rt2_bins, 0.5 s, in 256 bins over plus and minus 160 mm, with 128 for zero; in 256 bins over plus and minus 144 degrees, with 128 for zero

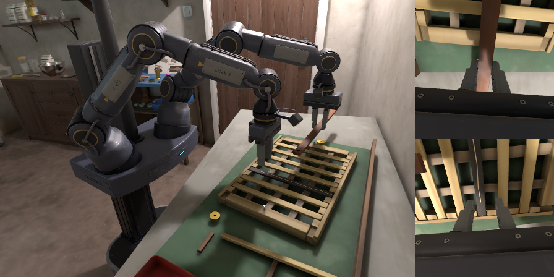R 541 40 97, 0 0 -100, -4 -100 0, 34. L 622 319 102, 0 0 -100, -100 4 0, 21. Base. Camera 804 -558 506, -55 70 -46, 81 58 -9

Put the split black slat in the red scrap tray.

0 128 134 127 128 128 128 177 128 127 128 128 128 128 235 128 128 128
